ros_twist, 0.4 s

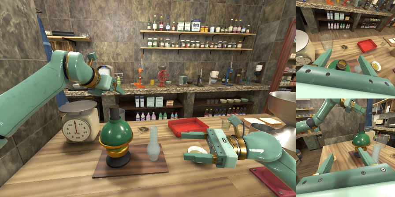R 414 -273 235, 54 84 -9, 84 -53 13, 76. L 687 -89 367, 63 -57 -53, -66 -75 1, 84. Base. Head -23 17. Camera 164 -36 490, 88 -37 -30, -39 -92 0

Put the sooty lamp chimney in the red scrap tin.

right_twist: {linear: {x: 0.000, y: 0.000, z: 0.000}, angular: {x: 0.00, y: 0.00, z: 0.00}}
right_gripper: {position: 0.076}
left_twist: {linear: {x: 0.001, y: 0.000, z: -0.046}, angular: {x: 0.00, y: 0.00, z: 0.00}}
left_gripper: {position: 0.084}
cmd_vel: {linear: {x: 0.000, y: 0.000}, angular: {z: 0.000}}
head: {pan: 0.00, tilt: 0.00}
